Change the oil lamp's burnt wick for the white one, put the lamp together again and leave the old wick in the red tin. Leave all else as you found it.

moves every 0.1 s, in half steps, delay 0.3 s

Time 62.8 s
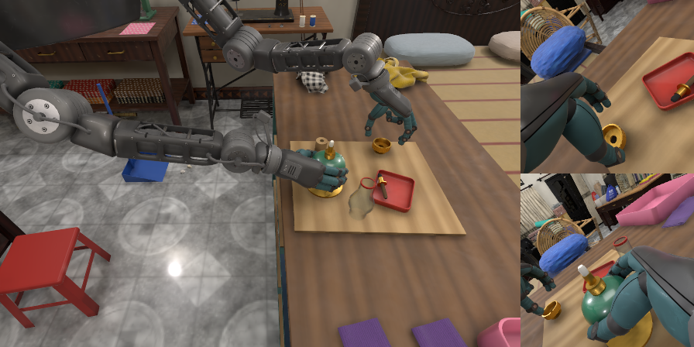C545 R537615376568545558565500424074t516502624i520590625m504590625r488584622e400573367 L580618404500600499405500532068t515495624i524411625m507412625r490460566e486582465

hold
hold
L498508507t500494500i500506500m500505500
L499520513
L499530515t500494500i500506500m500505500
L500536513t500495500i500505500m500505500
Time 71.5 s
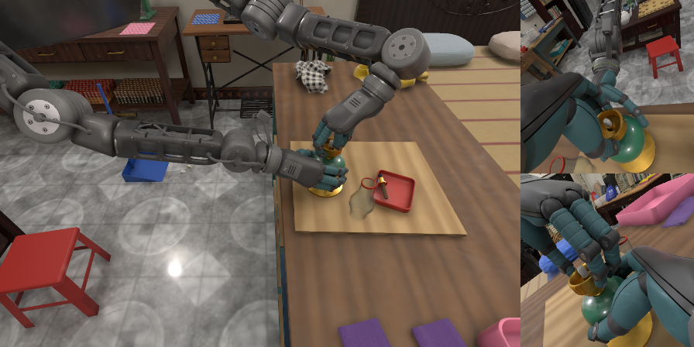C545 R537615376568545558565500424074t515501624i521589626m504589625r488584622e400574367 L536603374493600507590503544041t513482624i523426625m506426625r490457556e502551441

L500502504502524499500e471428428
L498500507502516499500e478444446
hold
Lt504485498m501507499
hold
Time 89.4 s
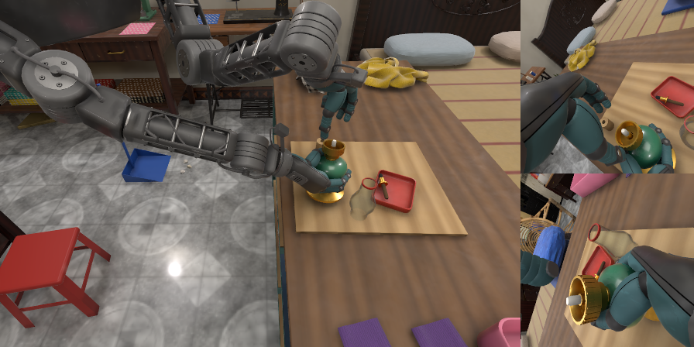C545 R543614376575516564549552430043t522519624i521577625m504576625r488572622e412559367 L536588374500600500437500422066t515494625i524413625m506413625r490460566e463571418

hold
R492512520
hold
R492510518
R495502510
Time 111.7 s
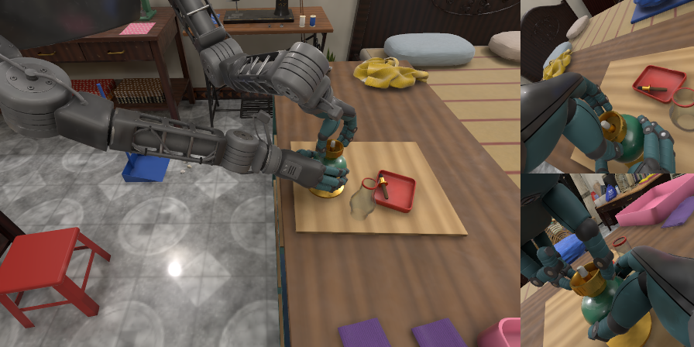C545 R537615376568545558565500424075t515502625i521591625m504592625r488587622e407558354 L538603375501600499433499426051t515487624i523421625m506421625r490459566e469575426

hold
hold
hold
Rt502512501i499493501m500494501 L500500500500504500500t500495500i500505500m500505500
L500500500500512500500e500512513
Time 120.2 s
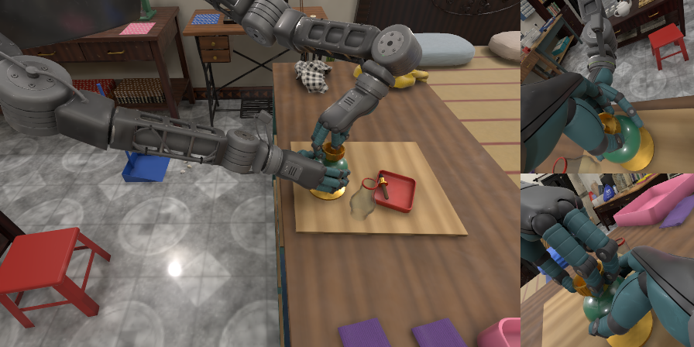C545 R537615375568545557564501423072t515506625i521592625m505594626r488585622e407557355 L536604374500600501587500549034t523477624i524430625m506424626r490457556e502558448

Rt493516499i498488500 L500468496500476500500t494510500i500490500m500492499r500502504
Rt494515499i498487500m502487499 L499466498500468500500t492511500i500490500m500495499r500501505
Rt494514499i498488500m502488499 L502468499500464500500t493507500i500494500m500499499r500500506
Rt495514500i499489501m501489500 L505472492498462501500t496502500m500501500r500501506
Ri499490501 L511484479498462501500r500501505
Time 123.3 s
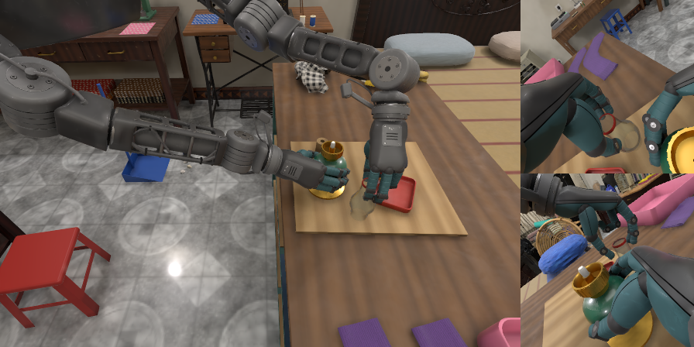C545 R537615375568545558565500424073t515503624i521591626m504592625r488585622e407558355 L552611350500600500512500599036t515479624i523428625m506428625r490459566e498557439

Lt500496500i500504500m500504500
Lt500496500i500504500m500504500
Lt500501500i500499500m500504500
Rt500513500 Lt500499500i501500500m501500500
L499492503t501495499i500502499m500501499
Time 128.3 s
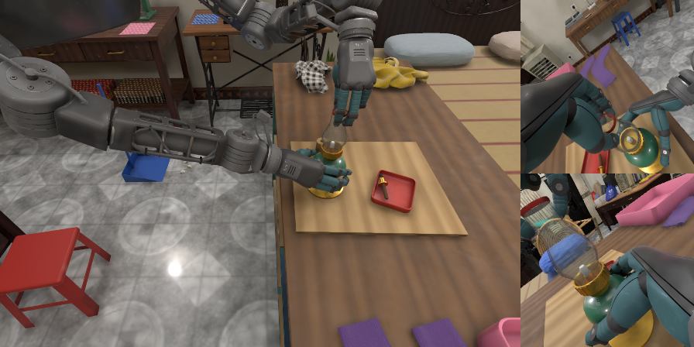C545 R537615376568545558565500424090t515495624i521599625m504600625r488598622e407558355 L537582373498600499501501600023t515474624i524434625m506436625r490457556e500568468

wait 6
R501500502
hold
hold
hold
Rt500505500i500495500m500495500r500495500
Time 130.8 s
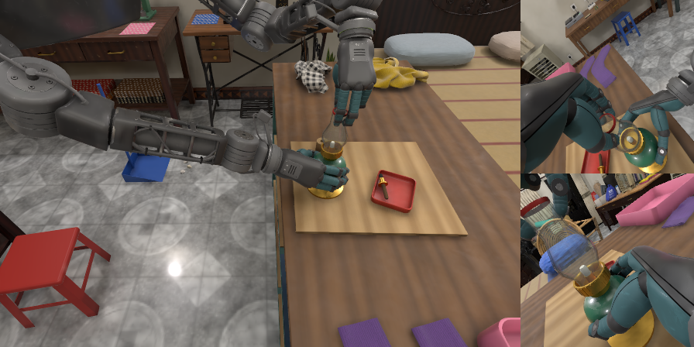C545 R537615376568545558565500424073t515505625i521591625m504593625r488587622e407558355 L537582373498600499501501600024t514474625i524434625m506435625r489457555e500568468

hold
Rt500506500i500495500m500498500 Lt501494499i500503500m500503499
R497500499t499500500i500499500m500499500 L500498500t500501500i500501500m500501500
Rt500498500i500502500m500502500r500502500 L500496500t500502500i500498500m500498500
R494498496t500496500i500504500m500504500r500505500 L500492500t500504500i500496500m500496500
R485492488t500489500i500511500m500511500r500513500 L500478500t500509500i500488500m500488500r500501502
R478484481t500485498i500515498m500512500r500515500e480490456 L499464503t501516499i500482500m500481500r500501505
R471478473t500489498i500510498m500508499e472486447 L496452506t501513500i500486500m500485500
R465474468i500503499r500508500e467478440 L488446513r501501505
R458470467m501500500e464472439 L468448533t500502500r501501505
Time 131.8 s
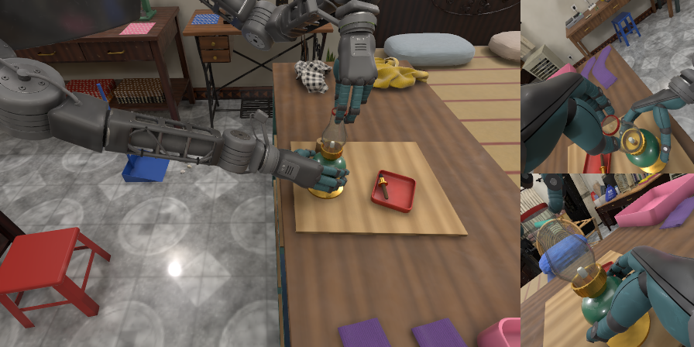C545 R534613374568545558565500424096t515493625i522603625m503604626r488599622e404556349 L537577374498600499501501600044t514483625i524423626m506424626r489458557e501567467

R456468467e461470440 L446456554
R445456467e456454433 L433468566r500501504
R437444468e456428429 L433476566
R436438466e457416435 L443482553
R440440471e462416448 L459490539
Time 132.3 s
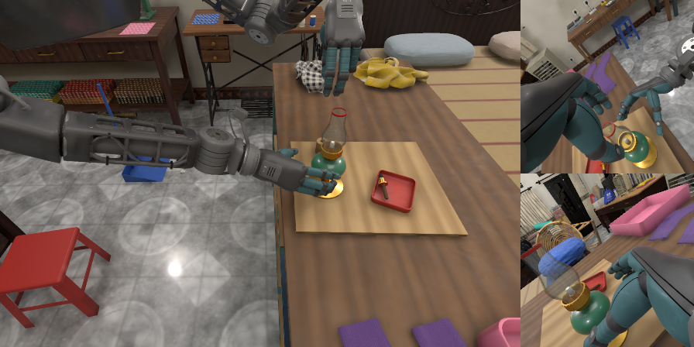C545 R523605365568545558565500424096t515488623i522606624m504606625r488607622e394548333 L527565384498600499501501600060t515490625i524416625m506416626r490459565e501567475

R450450480e465428462 L478496521
R465464487e476448477
R483482494e488474490 L501500502
R495494498e494490496
hold
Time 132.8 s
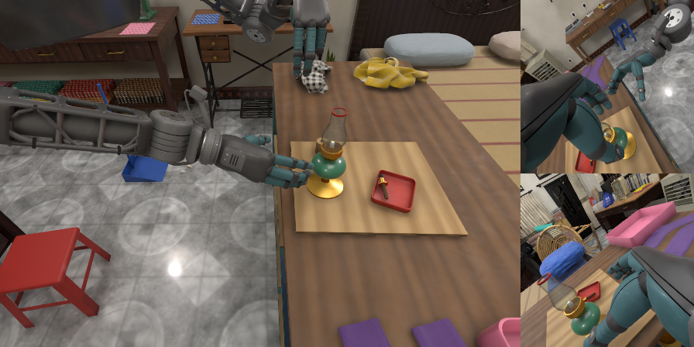C545 R508591358568545558565500424096t515488623i522606624m504606625r488607622e385529320 L517562393498600499501501600060t515491624i524416625m506416626r490460566e499569483

hold
hold
hold
hold
hold
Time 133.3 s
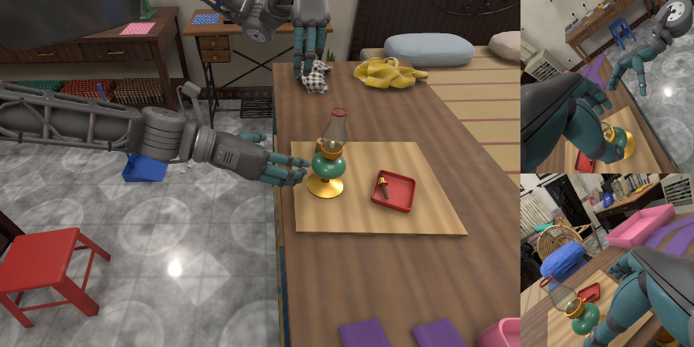C545 R507590357568545558565500424096t515488623i522606624m504606625r488607622e384527319 L518562393498600499501501600060t515491624i524416625m506416626r490460566e499569483

hold
hold
hold
hold
hold
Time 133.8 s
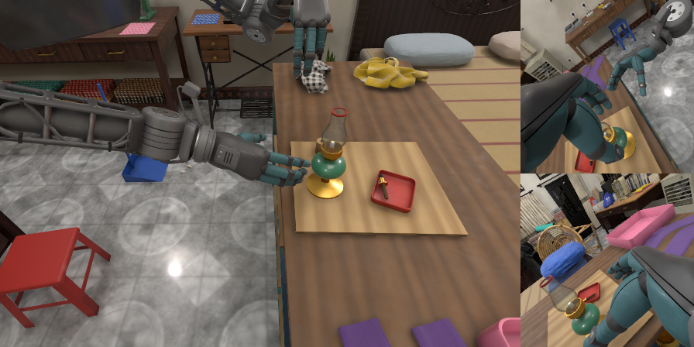C545 R507590358568545558565500424096t515488623i522606624m504606625r488607622e384528320 L518562393498600499501501600060t515491624i524416625m506416626r490460566e499569483

hold
hold
hold
hold
hold
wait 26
done
